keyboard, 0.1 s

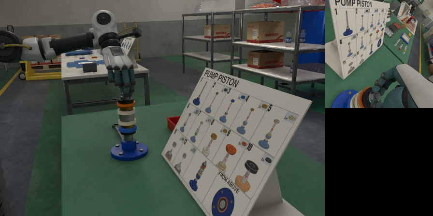R -120 207 880, -1 100 0, 47 0 -89, 13, tips 15 33 124, 24 59 125, 6 61 125, -10 40 63, -21 39 57. Base. Camera 1209, -1 29 96, 100 4 0

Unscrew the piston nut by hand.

> q1 x13 middle 0 -1 0 ring 0 0 -1
